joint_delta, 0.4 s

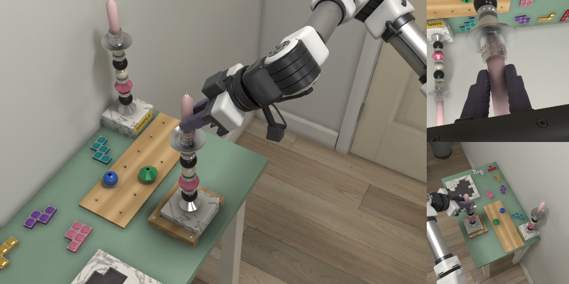R joints 36 108 -69 119 -109 90 -102, 735 199 299, 71 8 -70, -12 99 0, 20. Torso joints 562. Camera 447 782 977, 26 -61 -75, -92 -40 1

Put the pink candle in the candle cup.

R500499495502497497502495
